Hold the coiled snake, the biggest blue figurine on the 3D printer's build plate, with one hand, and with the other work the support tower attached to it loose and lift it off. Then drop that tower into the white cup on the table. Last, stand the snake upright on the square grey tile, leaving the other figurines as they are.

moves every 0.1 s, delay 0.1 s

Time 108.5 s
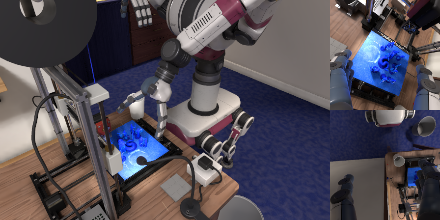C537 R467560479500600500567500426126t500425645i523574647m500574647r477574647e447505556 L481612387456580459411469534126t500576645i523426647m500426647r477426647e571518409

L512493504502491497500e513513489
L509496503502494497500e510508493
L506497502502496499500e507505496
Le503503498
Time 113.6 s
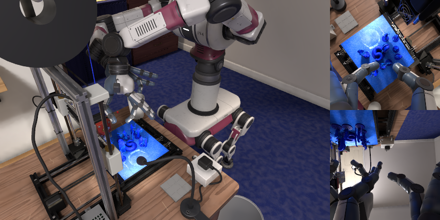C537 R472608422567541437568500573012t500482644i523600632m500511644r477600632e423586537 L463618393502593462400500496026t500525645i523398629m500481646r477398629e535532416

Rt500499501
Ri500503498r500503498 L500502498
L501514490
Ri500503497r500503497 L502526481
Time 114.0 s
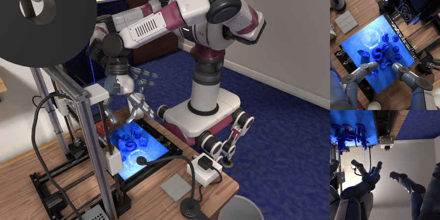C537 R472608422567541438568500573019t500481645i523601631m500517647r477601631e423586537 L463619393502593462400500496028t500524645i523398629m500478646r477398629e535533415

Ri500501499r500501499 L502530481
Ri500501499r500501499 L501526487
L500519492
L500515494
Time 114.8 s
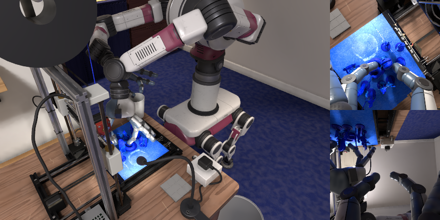C537 R472608422567541437568500573019t500481645i523603629m500518647r477603629e423586537 L464634384502593463400500496028t500524645i523398629m500478646r477398629e533542412

hold
Lt500496500m500504500
hold
Lt500496500m500504500
Lt500496500m500504500
Lt500496500m500504500
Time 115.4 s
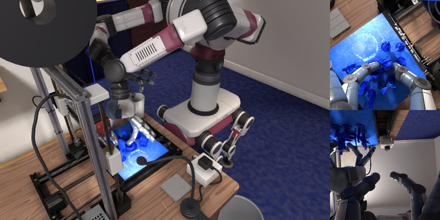C537 R472608422567541438568500573019t500481645i523603629m500518647r477603629e423586537 L464634384502593463400500496020t500520645i523398629m500482646r477398629e533542412

Lt500496500m500504500
Lt500496500m500504500
Lt500496500m500504500
Lt500498500m500499500
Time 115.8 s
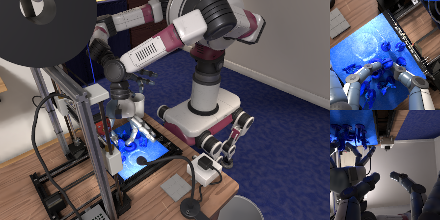C537 R472608422567541438568500573019t500481645i523603629m500518647r477603629e423586537 L464634384502593463400500496012t500516645i523398629m500486647r477398629e533542412

Lt500498499i500501501m500505498r500501501
Lt500495498i500505505m500511496r500505505
Lt500492497i500506505m500515494r500506505
Lt500492497i500506505r500506505
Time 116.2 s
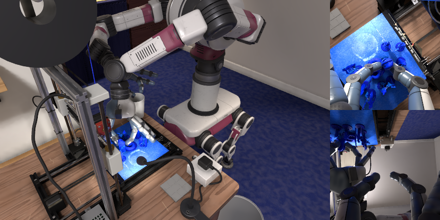C537 R472608422567541438568500573019t500481645i523603629m500518647r477603629e423586537 L464634384502593463400500496010t500516645i523401632m500488646r477401632e533542412

Lt500491497i500506505m500513495r500506505
Li500506505r500506505
Li500507505r500507505
hold
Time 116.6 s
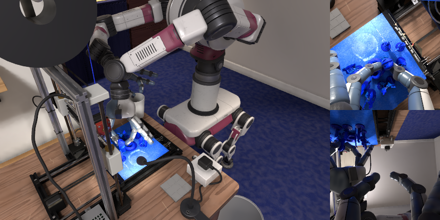C537 R472608422567541438568500573019t500481645i523603629m500518647r477603629e423586537 L464634384502593463400500496009t500515644i523408638m500488646r477408638e533542412

L500498500t500487495i500503502m500520491r500503502
L500494500t500485493i500503502m500524488r500503502
L500488500t500484493i500503502r500503502
L500482500m500524488
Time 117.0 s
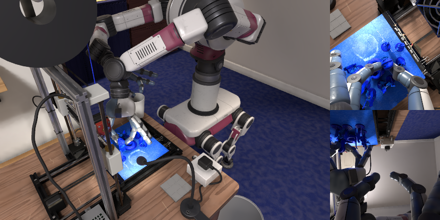C537 R472608422567541438568500573019t500481645i523603629m500518647r477603629e423586537 L464631384502593462400500496008t500514644i523413641m500488646r477413641e533541412

L500477500
L500473500
L503473503500503500500
L510474508500509500500
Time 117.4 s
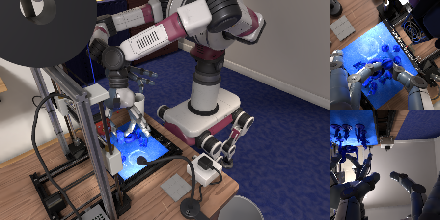C537 R472609422567541438568500573019t500481645i523603629m500518647r477603629e423586537 L465620385500593462400500499008t500514644i523413642m500488646r477413642e537535413

L515479512500516500500
L516484513500522500500
L516489513501526501500
L517492513501528501500
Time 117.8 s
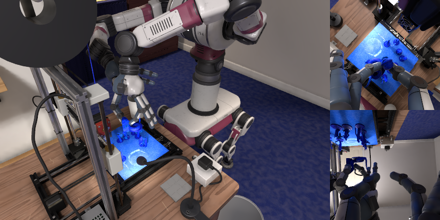C537 R472608422567541438568500573019t500481645i523603629m500518647r477603629e423586537 L470614390489593464404499527008t500514644i523413642m500488646r477413642e550528410

L518493514501528500500
L518494514501528500500
R501501499 L518496514501527500500
R503503497 L519497514501527500500
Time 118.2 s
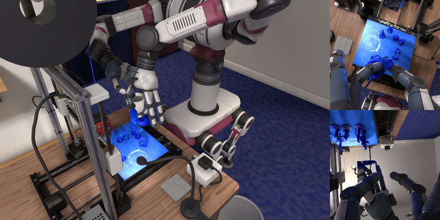C537 R472609422567541437568500573019t500481645i523603629m500518647r477603629e423586537 L478611396475593472423498563008t500514644i523413642m500488646r477413642e565527405

R505504495 L519498514501527500500
R507506493 L518498513501528500500
R509507492 L518499513502528500500
R509508492 L518500514502527500500
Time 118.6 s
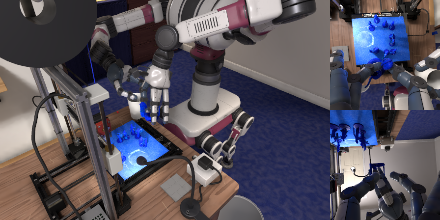C537 R476611418567541438568500573019t500481645i523603629m500518647r477603629e424587534 L486611403465593488459496591008t500514644i523414642m500488646r477413642e580531401

R508507493 L516500513501525500500
R506505494 L513499510501520500500
R504503496 L508500506501513499500
L504501503500506499500
